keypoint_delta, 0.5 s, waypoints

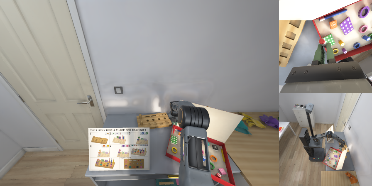R 311 650 549, 19 98 -5, 80 -18 -57, 10. Base. Camera 808, 0 53 85, 100 0 0

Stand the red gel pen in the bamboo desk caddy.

R402517588555450622548458625 B500500500
